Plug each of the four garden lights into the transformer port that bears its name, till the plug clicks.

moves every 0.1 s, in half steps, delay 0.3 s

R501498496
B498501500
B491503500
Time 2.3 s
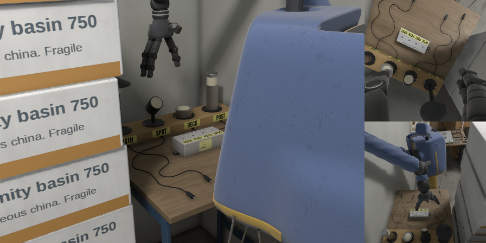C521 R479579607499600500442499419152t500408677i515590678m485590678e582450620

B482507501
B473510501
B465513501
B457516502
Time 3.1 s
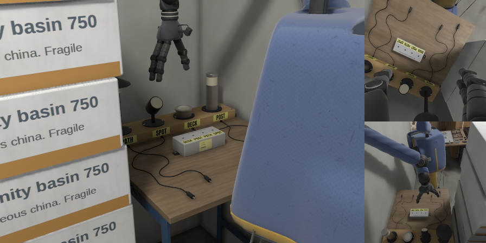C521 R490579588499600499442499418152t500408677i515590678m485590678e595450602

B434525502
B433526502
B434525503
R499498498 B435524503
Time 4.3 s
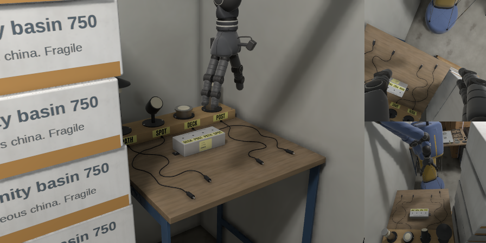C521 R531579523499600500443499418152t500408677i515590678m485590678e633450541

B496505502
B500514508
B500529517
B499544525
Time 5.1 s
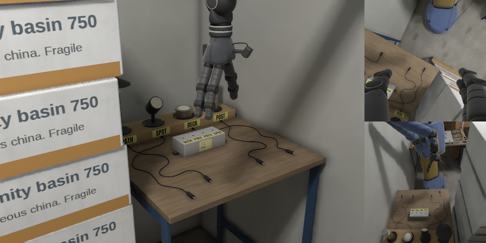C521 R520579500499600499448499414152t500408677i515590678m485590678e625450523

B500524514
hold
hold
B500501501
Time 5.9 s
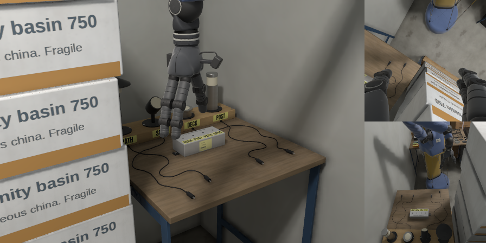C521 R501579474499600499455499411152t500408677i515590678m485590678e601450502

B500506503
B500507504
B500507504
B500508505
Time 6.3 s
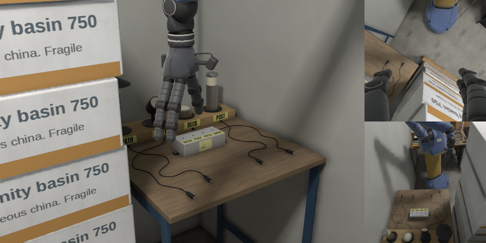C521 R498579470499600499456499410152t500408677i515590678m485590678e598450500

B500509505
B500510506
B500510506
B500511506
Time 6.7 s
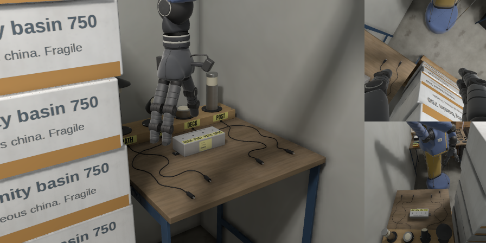C521 R495579465499600499457499410152t500408677i515590678m485590678e595450497

B500511506
B500511506
B500511506
B500511506
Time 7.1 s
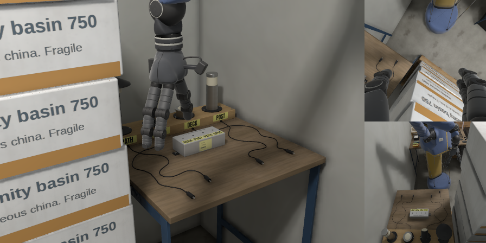C521 R492579460499600499459499409152t500408677i515590678m485590678e591450494

B500511506
B500511506
B500511506
B500511506
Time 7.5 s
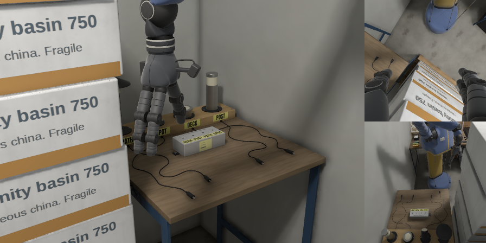C521 R487579453499600499461499408152t500408677i515590678m485590678e586450488

B500510506
B500509506
B500509506
B500509505
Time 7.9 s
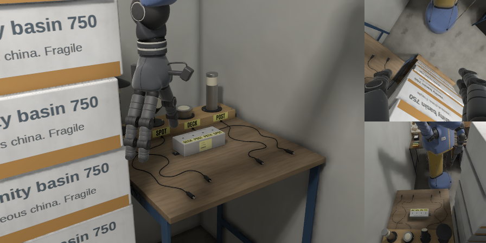C521 R484579447499600499462499408152t500408677i515590678m485590678e582450484

B500508504
B500507504
B500506504
B500506503
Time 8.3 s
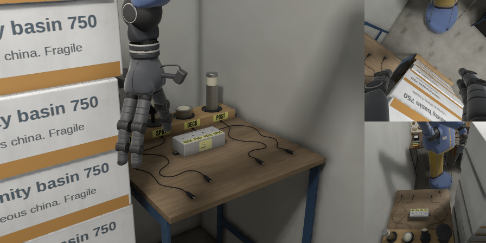C521 R480579441499600499464499407152t500408677i515590678m485590678e578450479

B500505502
B500504502
hold
B500502501
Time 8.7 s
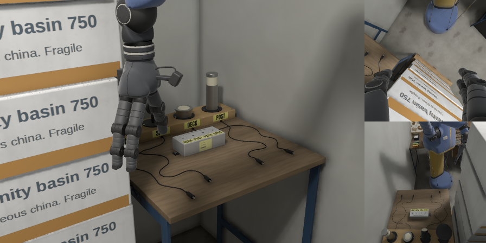C521 R478579438499600499464499407152t500408677i515590678m485590678e575450477

hold
hold
hold
hold
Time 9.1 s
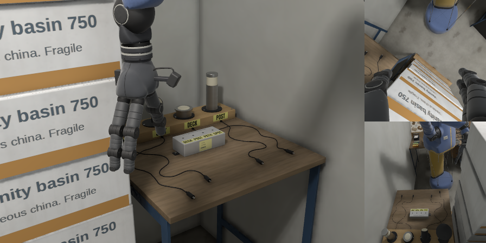C521 R478579436499600499465499406152t500408677i515590678m485590678e575450476

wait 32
B502502500
B509508498
B520518496
B531528494
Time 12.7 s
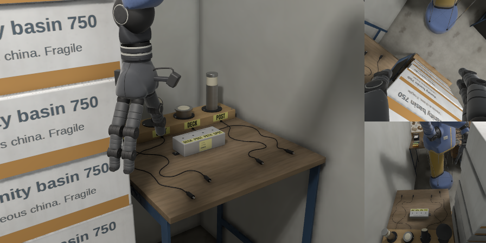C521 R478579436499600499465499406152t500408677i515590678m485590678e574450476

B539535493
B542537493
B541536493
B536532494
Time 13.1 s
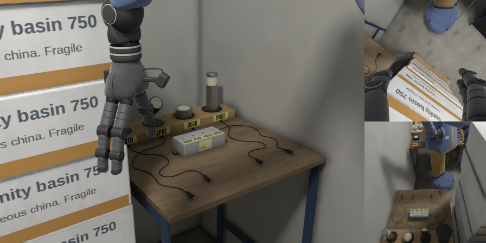C521 R470579434499600499464499407152t500408677i515590678m485590678e565450472

B527525495
B515514497
hold
hold
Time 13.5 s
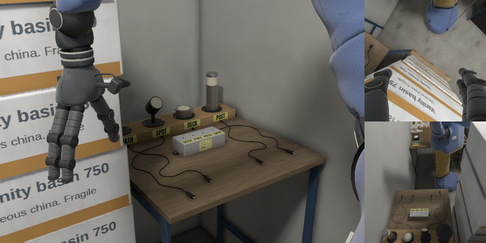C521 R450579428500600499462499408152t500408677i515590678m485590678e549450466

hold
hold
hold
hold
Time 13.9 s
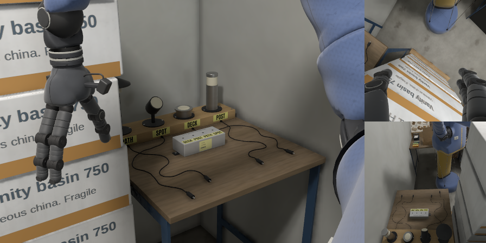C521 R447578428499600499461499408152t500408677i515590678m485590678e546450464

hold
hold
hold
R500504496e496510503
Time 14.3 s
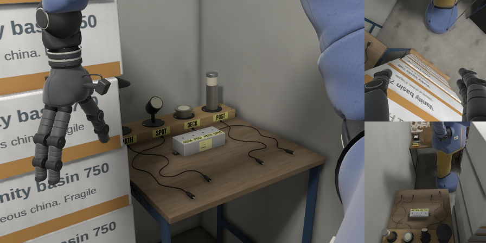C521 R446579427500600499461499408152t500408677i515590678m485590678e545450464

R500516496e496520503
R500528496e498534504
R501536498e500544504
R501546498e497550505
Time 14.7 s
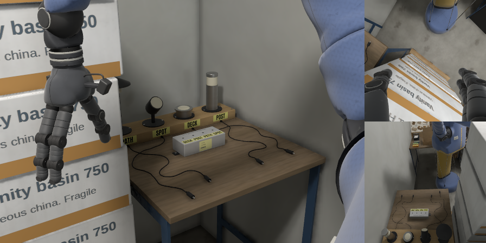C521 R446580427499600499461499408152t500408677i515590678m485590678e544451464

R502552496e495552506
R502548496e495550504
R502540496e498548504
R502538496e500546504
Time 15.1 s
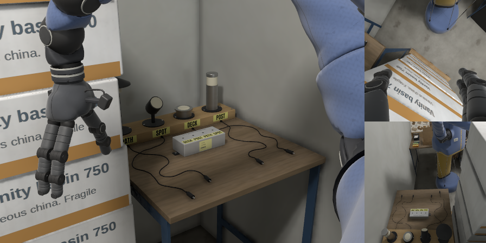C521 R446589428499600499461499408152t500408677i515590678m485590678e544461464

R502540496e498546504
R501538498e498546504
R501538498e498546504
R501538498e498546504
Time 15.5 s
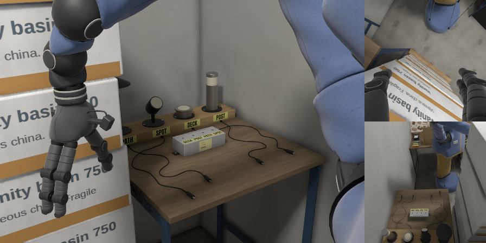C521 R446599427499600499461499408152t500408677i515590678m485590678e544470464

R502540496e498546504
R502538496e498546504
R502538496e498546504
R499536497e499544502
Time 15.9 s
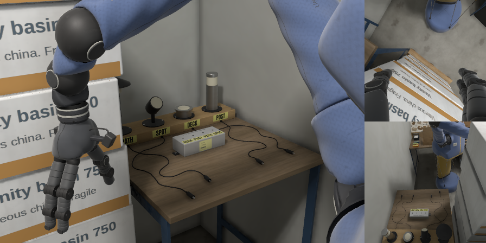C521 R446608428500600499461499408152t500408677i515590678m485590678e544479464

R499538497e498546504
R502538496e498546504
R502532496e502542501
R501520498e504534500
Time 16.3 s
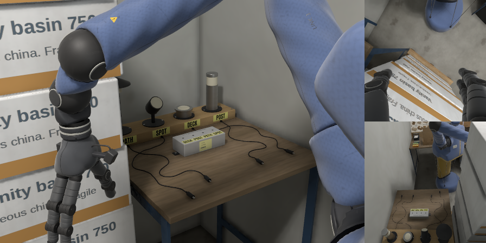C521 R446615427499600499461499408152t500408677i515590678m485590678e544485464

Re502520501
R502500496
hold
hold
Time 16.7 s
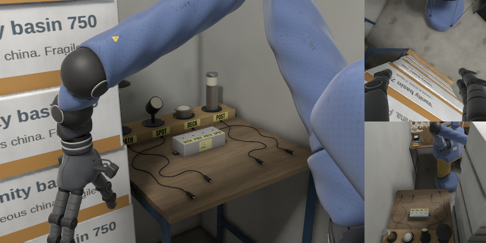C521 R446622428499600499461499408152t500408677i515590678m485590678e544493464

hold
hold
hold
hold
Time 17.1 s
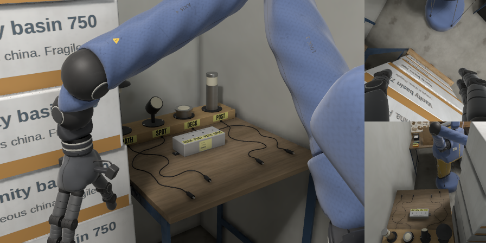C521 R446623427499600499461499408152t500408677i515590678m485590678e545494464

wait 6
R515498501500494500500t500503500i500497500m500497500e509520525
R530500507500488500500t500512500i500489500m500489500e522538548
R549502514498482499500i500488500m500488500e537556567
R564502520498478499500t500510499i500489499m500489499e548564573
R576500527498472499500t500508499i500490499m500490499e565554561
R584502529497466496500t500507500i500489500m500489500e578538545
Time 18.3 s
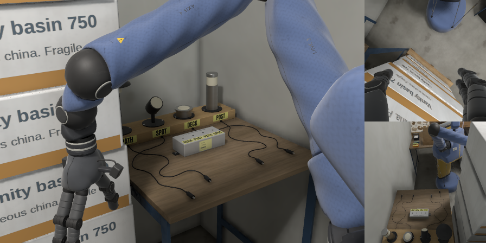C521 R449623428499600499465499406150t500413677i515585679m485585679e547497468

R586502530497462496500t500506500i500488500m500488500e583530535
R584502533497462496500t500506500i500488500m500488500e584530533
R582502537498462499500t500507500i500488500m500488500
R580504537498462499500t500508500i500488500m500488500e586518513
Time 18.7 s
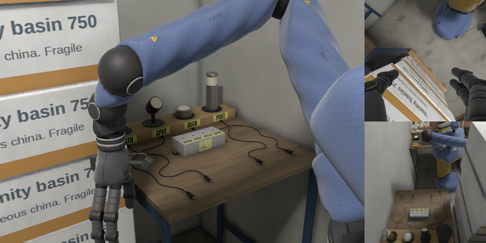C521 R467624435500600497488497401120t500427677i515569678m485569678e566509482

R574502539499462497500t500509500i500488500m500488500e581504500
R568500538499462497500t500509500i500488496m500488496e575508499
R564500538498462499500t500509500i500488490m500488490e573504493
R562502542498462499500t500509500i500487483m500487483e572498488
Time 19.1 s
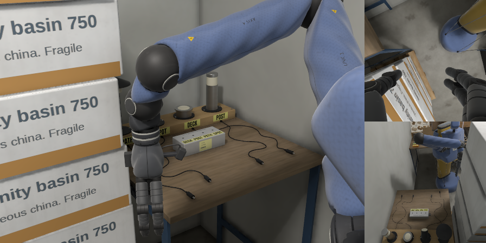C521 R484625443501600495516495401096t500435677i515554678m485554678e585513486

R557500541498462499500t500509500i500488486m500488486e566498487
R553502541498462499500t500511493i500489492m500489492e559492482
R547500543498462499500t500512489i500490498m500490498e554484474
R544498546500462500500t500512485i500495500m500495500e550496483
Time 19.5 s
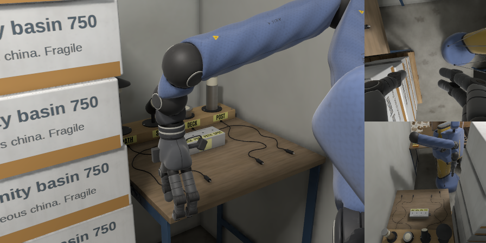C521 R497626452502600494543493410067t500446677i515536665m485536665e600514484

R539500546499462502500t500513488i500495500m500495500e542502488
R537502546499462502500t500510493e534482475
R532502546499462502500t500507497i500498500m500498500e525480475
R528500546500462500500t500505499
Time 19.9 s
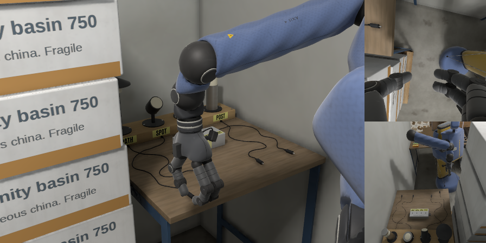C521 R507626462503600493567492426042t500462663i515526660m485526660e611513480

R522500548499462502500t500505500
R517502550499462502500
R512502549501462503500
R510504550501462503500
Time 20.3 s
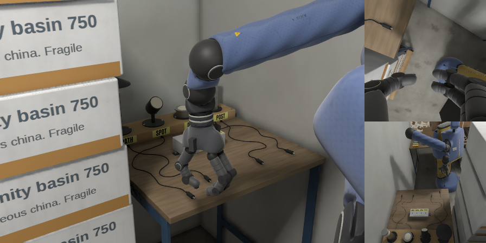C521 R513627472504600492585492447030t500472658i515524660m485524660e616511477

R505504550501462503500
R501504550501462503500
R498506551501462503500
R493506553501462503500
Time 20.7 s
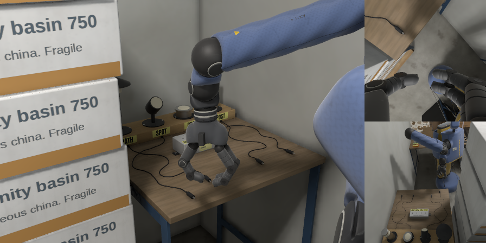C521 R515629482504600492595494470027t500475659i515524660m485524660e618511477

R491508552503462504500
R486510552502462505500
R484512552502462505500
R482514552503462504500
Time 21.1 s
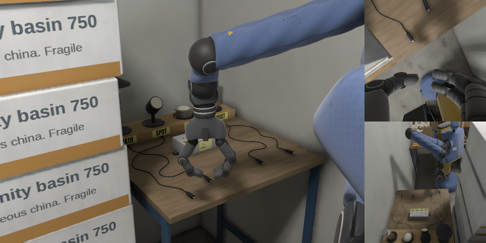C521 R515630494504600493600495497027t500475659i515524660m485524660e615510477

R478518550503462504500e470514518
R478520550504462505500e474524524
R478526550504464505500e474522525
R478528545504466505500e471516521
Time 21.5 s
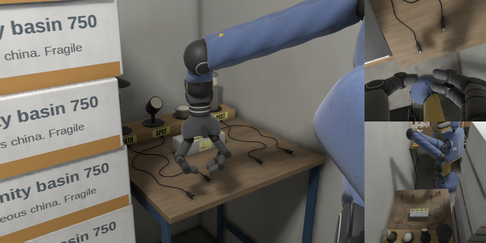C521 R511634507503600495596498529027t500475659i515524660m485524660e607511480

R480532537504468505500
R485532533504472505500
R491534525504478502500
R498534521504484502500
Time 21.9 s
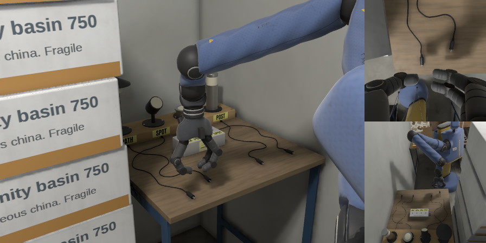C521 R506641517502600497585500552027t500475659i515524660m485524660e601513484

R500528513
R503520506
R502510501
hold
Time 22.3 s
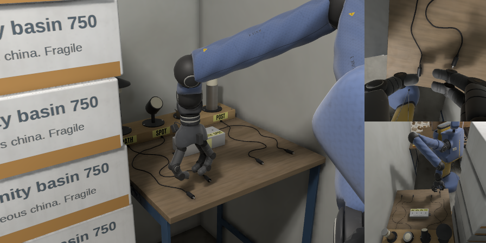C521 R504648523501600499576500565027t500475659i515524660m485524660e598516486

hold
hold
hold
hold
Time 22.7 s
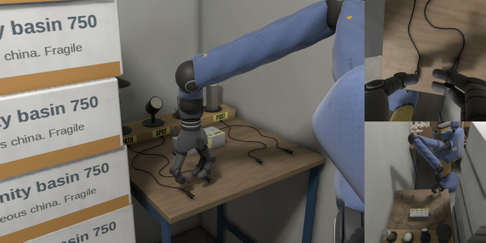C521 R504651524500600500576500565027t500475659i515524660m485524660e598517487

hold
R500494496
hold
hold
R502496496
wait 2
